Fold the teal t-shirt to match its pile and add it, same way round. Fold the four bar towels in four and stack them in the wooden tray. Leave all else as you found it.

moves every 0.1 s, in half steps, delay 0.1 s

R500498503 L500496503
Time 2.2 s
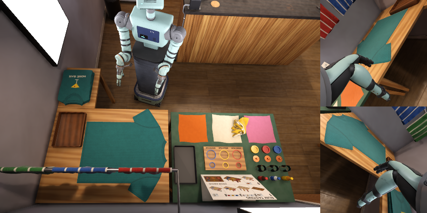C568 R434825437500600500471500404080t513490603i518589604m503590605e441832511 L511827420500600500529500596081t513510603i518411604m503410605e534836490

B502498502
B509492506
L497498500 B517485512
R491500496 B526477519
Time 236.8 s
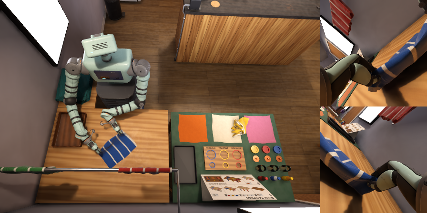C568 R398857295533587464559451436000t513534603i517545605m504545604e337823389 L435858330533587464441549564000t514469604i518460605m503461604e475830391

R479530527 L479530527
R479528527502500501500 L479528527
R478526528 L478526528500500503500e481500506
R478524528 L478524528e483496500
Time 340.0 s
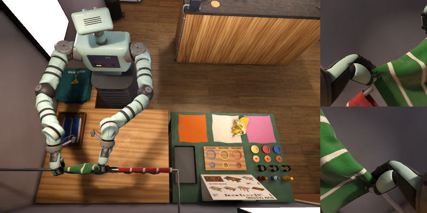C568 R392729255500591459499459409011t513523605i518548604m504546606e355717357 L443721259486588454500547588000t514464602i518453604m504454604e491718357

R502484511
R501482513
R501482513t501519494
R500482514m500491496
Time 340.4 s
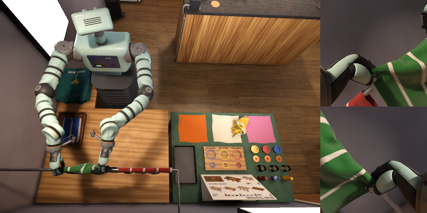C568 R392728255500591459499459409012t513522605i518548604m504546607e355717357 L443721259486588454500547588000t514464602i518453604m504454604e491718358

R501480516
R501480516
R501482513m500489495
R500490510
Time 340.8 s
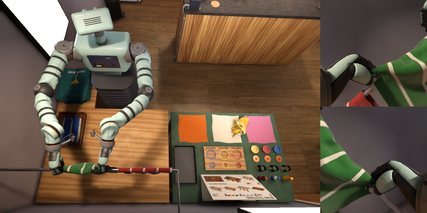C568 R392726256500591459499459409013t512522605i518548604m504549608e354717357 L443721259486588454500547588000t514464602i518453604m504454604e492718358

R500498507t502517495i499495499
hold
R500506497t501510497i500496499
R500504500t501511496i500495498
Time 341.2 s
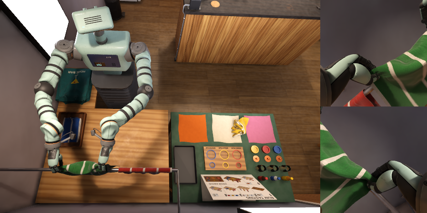C568 R393724258500591458499458409000t513532603i517544603m504543605e355716357 L443721260486587453500547588000t514464602i518453604m504454604e491718357

R498502503m500492497
R498500506
Rt501511496i500494498
R499500504
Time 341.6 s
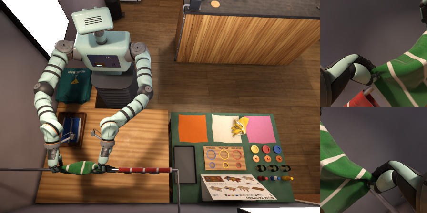C568 R392724258500591459499459409000t513532603i517544603m505542606e354716358 L443721259486587454500547588000t514464602i518453604m504454604e491718357

Rt501512496m499492496
hold
hold
Rt501513495i499493497m501492496
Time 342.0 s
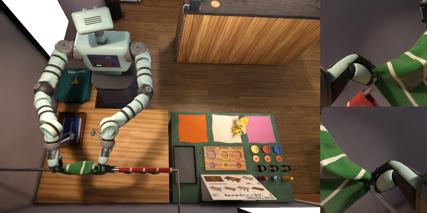C568 R392724258500591459499459409000t513532603i518544604m503542606e354715357 L443721259486587454500547588000t514464602i518453604m504454604e491718357

hold
hold
hold
hold
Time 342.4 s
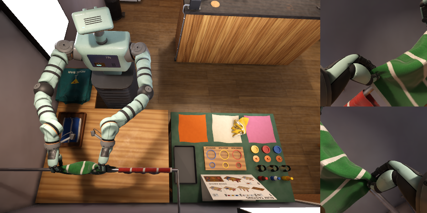C568 R392724258500591459499459409000t512532603i518544604m502541606e354715357 L443721259486587454500547588000t514464602i518453604m504454604e491718357

hold
hold
hold
hold
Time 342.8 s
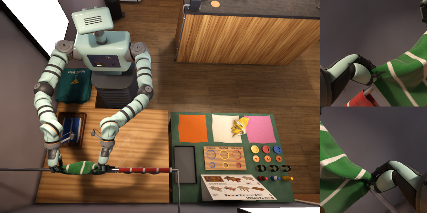C568 R392724258500591459499459409000t512532603i518544604m502541606e354715358 L443721259486587454500547588000t514464602i518453604m504454604e491718357

hold
hold
R499486512e500490500 L500490507501500498500
R499472522e490482503 L500480514505500496500
R497460535 L500474524509498494500
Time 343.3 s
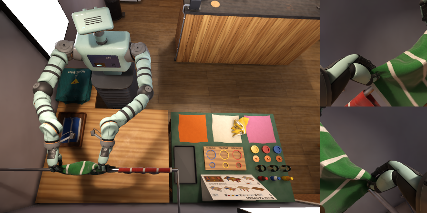C568 R393721259500591459499459409000t513532603i518544604m502540605e353714358 L443719260488588455500545589000t514464602i518453604m504454604e491716358

R498454548 L498472533510498493500
R499466556503500500500 L499476543509498494500
R500480559504500501500 L499482553506498495500
R501488564506500502500 L503488561505498496500
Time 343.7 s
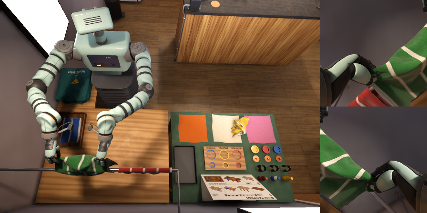C568 R392715269500592460499460408000t513532603i518544604m502540605e347712359 L443715267492591460501540592000t514464602i518453604m504454604e492714358

R502490570507500500500 L503490568507500497500
R502492573506500499500 L502492573507500497500
R502494573506500499500 L500494576505498496500
R502496570507500500500 L501494574505498496500
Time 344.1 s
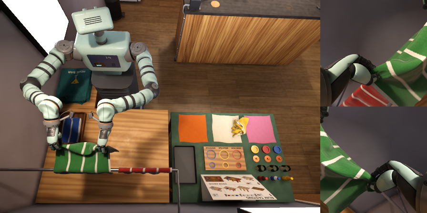C568 R392713283500593463499463407000t513532603i518544604m502540605e338711362 L443714282494593463501537593000t514464602i518453604m504454604e500714360

R500496569507500500500 L500496573507498497500
R500502569507498500500 L500504573507496497500e526486511
R502510570508496499500 L500510576507496497500
R502518570508496499500 L500516579508496499500
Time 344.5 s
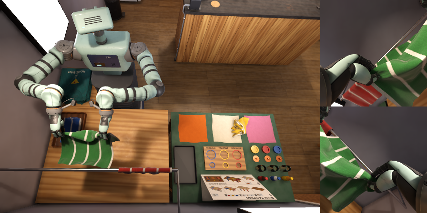C568 R392714298500594466500466406000t513532603i518544604m502540605e332710365 L443714298497594466500534594000t514464602i518453604m504454604e506712362

R500524569507496500500 L500524576510496497500
R500530562507496500500 L500530569510496497500
R500534552507496500500 L499534560508496499500
R502538536507496500500 L500536542506494499500
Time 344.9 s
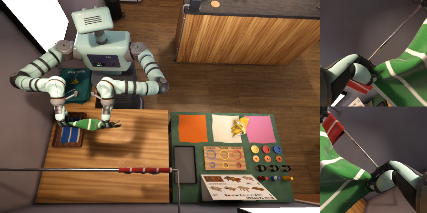C568 R392720312501596470503470405000t513532603i518544604m502540605e325710369 L443720314500596471497529596000t514464602i518453604m504454604e512710365

R503538520507496500500 L500538524506494499500
R504544505503492500500 L504546512504492498500
R506552495500488500500 L507552505498490499500
R509560487498488499500 L506558502497488500500
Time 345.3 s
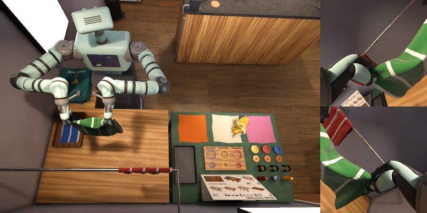C568 R393730315502596473508473404000t513532603i518544604m502540605e322714370 L444730318502596473492527596000t514464602i518453604m504454604e513710365

R511564481496488499500 L508564503498486499500e497534493
R515564479496488499500 L511566505498488499500e499540494
R516564477496488499500 L512564504496488499500
R517558476496488499500 L513558502496488499500
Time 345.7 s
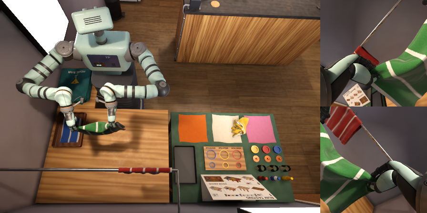C568 R396747310506596471518471406000t513532603i518544604m502540605e321729369 L446747318506595471482530594000t514464602i518453604m504454604e514719364

R517552473496486499500 L513552502496488499500
R518546468494484498500 L513546499494486498500
R520544465492484497500 L512542494492484497500
R521542461492484497500 L514542488493484495500
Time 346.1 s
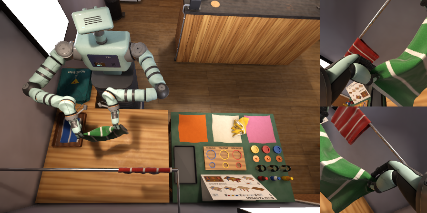C568 R400757303509595469526467409000t513532603i518544604m502540605e323736369 L449757317509594468474533591000t514464602i518453604m504454604e513723364

R524540456492484497500e519528494 L516542482493484495500
R526536452491484496500e527524490 L516538477492484497500
R529534449491484496500e530522489 L517534476492484497500
R530526448491484496500 L519526477492484497500
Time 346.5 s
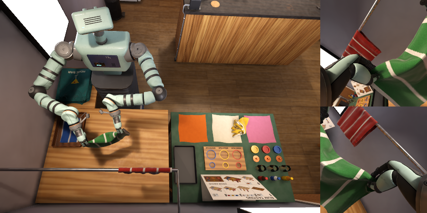C568 R406766292516592465537462415000t513532603i518544604m502540605e327743368 L452766312516592465464539585000t514464602i518453604m504454604e511729363

R531518449491484496500 L519520477492484497500
R532512452491484496500 L518512478492484497500
R534506453492484494500 L518506478491484496500
R536502452492482494500 L519504479491482496500
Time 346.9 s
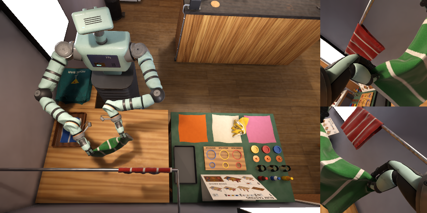C568 R413771281523590462546456423000t513532603i518544604m502540605e335745365 L457771306523590462455544578000t514464602i518453604m504454604e508733362

R538500453493482495500 L521502481492482494500
R541498453493482495500 L521500481492482494500
R541496453492482494500 L521500481493482495500
R533490460492486494500 L516498484495484497500
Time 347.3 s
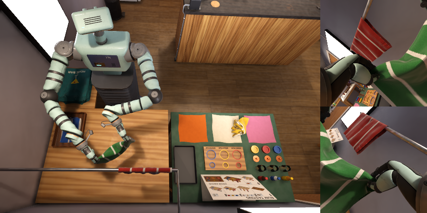C568 R422772270531587462555451432000t513533603i518544604m502540605e347741360 L461772301532586461446550568000t514464602i518453604m504454604e505735361

R524490473493490495500 L511496491495490497500
R514494490 L506496499497496498500
hold
R498494506
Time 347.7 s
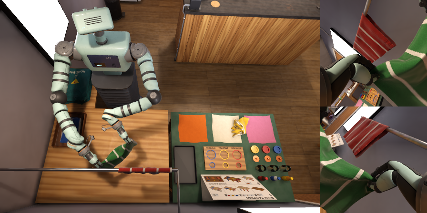C568 R427772264536585462557447437000t513533603i518544604m502540605e360742358 L464772298536585461443553563000t514464602i518453604m504454604e503736360

hold
hold
R499498504 L499500502
R501508506e509522501 L499508502e498534503
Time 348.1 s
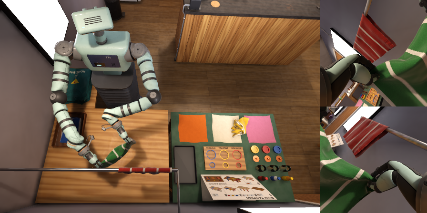C568 R426772264536585461557447437000t513533603i518544604m502540605e361742358 L464772298536585461443553563000t514464602i518453604m504454604e503736360

R501520506e510544503 L499522504e500572507
R501536506e510558503 L499536504e497596510
R499544504e510562503 L499544502e494608513
R499546504e510560503 L499546502e490604515
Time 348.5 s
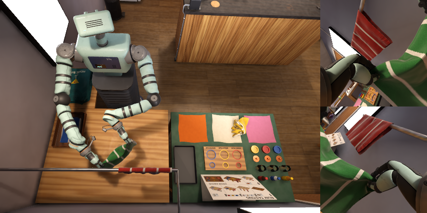C568 R426779264536585461557447437000t513533603i518544604m502540605e362750359 L464779298536585461443553563000t514464602i518453604m504454604e503749362

R499540504e509552501 L498540503e491590513
R498530503e504544498 L499532504e490576510
R499530504e502544497 L499532504e489576509
R499534504e502548497 L498534503e486580510
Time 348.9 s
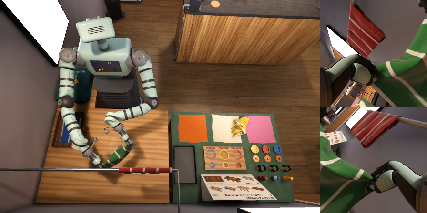C568 R426789264536585461557447437000t513533603i518544604m502540605e363762359 L464789298536585461443553563000t514464602i518453604m504454604e501770365

R499534504e500550497 L499536502e483580510
R499538504e500552497 L499538502e481584513
R499538504e500552497 L498538503e478584514
R499534504e498550496 L499536504e475580514
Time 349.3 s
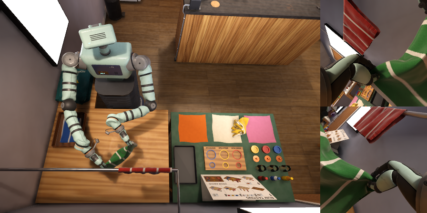C568 R426798264536585461557447437000t513533603i518544604m502540605e362774359 L464798298536585461443552563000t514464602i518453604m504454604e497789368

R499532504e498548496 L499534504e472578515
R499530504e498548496 L500532503e466580517
R499524504e496548495 L499524502e460578518
R499510504e496538495 L498512503e456566518
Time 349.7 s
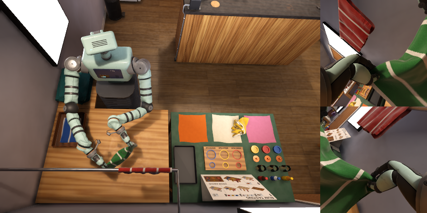C568 R426806264536585461557447437000t513533603i518544604m502540605e360785358 L464806298536585462443552563000t514464602i518453604m504454604e491808372

R501498506e501516498 L499502504e464538516
Le486510510
hold
L500500503
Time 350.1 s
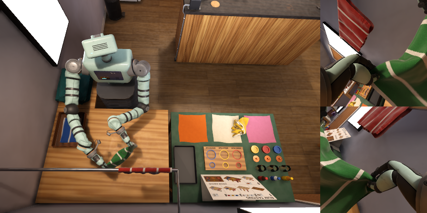C568 R426806264536585461557447437000t513533603i518544604m502540605e360790357 L464807298536585461443553563000t514464602i518453604m504454604e483817375

hold
hold
hold
hold
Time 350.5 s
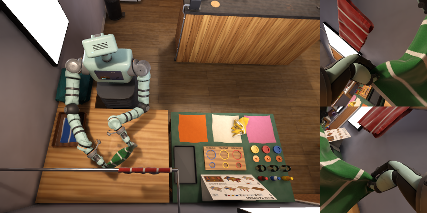C568 R426807264536585461557447437000t513533603i518544604m502540605e360790357 L464807298536585461443553563000t514464602i518453604m504454604e483817375

hold
hold
hold
R503506495 L508506496
R509514487 L514514490
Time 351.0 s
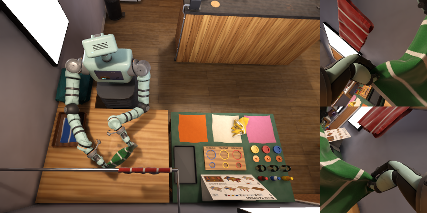C568 R426807264536585461557447437000t513533603i518544604m502540605e360790357 L464807298536585461443553563000t514464602i518453604m504454604e483817375

R512524484 L518524488
R510532485 L518530488499500502500
R503534495 L511534495
R498536506 L499534504
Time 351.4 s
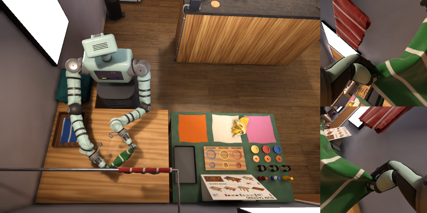C568 R429812260536585461557447437000t513533603i518544604m502540605e367788357 L467812295536585461443553562000t514464602i518453604m504454604e487817376

R488534516 L488534514
R481532523 L481534521
R476526527 L478528524
R476522530 L476522527e494510513
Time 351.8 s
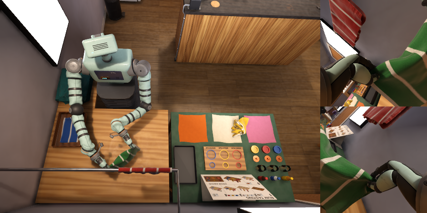C568 R426821262536585461557447437000t513533603i518544604m502540605e364795360 L465821298536585461443553562000t514464602i518453604m504454604e486822380

R475518531 L475518531
R473516535 L474516533
R473518535 L474518530
R474518533 L474520530
